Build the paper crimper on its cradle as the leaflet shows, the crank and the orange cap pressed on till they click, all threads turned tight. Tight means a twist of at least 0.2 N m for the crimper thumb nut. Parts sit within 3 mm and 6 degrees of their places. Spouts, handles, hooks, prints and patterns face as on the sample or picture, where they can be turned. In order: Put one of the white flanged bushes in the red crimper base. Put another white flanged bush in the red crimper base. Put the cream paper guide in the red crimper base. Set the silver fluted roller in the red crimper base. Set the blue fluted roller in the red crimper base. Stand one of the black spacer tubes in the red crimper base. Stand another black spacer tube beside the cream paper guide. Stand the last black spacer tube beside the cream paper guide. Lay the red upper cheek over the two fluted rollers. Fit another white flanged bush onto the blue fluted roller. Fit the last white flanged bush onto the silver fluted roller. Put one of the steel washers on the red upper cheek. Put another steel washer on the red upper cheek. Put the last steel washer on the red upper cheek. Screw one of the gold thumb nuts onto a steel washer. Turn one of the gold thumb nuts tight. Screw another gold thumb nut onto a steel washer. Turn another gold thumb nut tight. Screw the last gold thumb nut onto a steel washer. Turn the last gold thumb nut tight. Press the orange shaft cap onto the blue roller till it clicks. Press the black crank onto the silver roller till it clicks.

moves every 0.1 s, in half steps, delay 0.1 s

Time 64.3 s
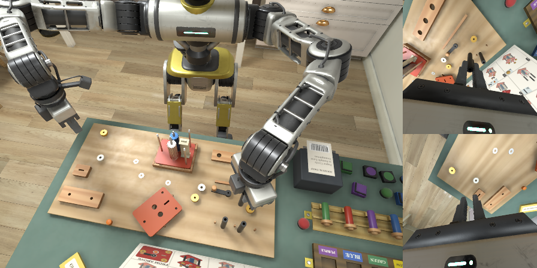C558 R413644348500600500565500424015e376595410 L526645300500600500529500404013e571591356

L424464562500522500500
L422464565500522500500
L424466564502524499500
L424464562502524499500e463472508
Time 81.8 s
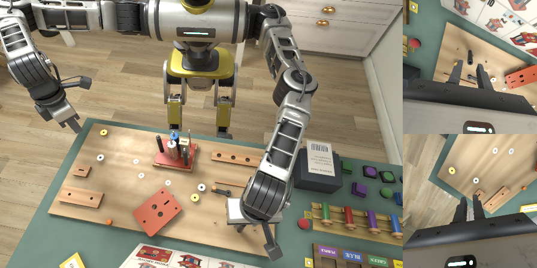C558 R413644348500600500565500424015e376596410 L528658285500600500400500499023e558610351

L500530500
L498526501
L498522501
L500520500
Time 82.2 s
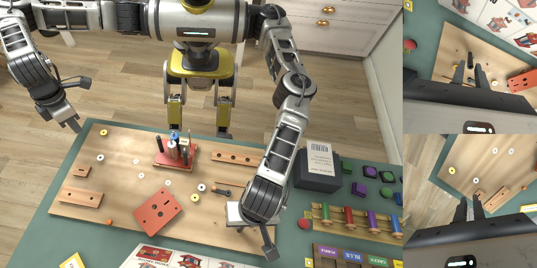C558 R413644348500600500565500424015e376596410 L528664285500600500400500499023e559613350

L500514500
hold
hold
L500498500500500500477
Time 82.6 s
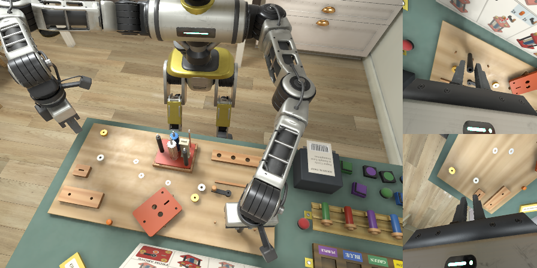C558 R413644348500600500565500424015e376596410 L528667285500600500400500499023e559614350

hold
hold
L500500500
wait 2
L500478500
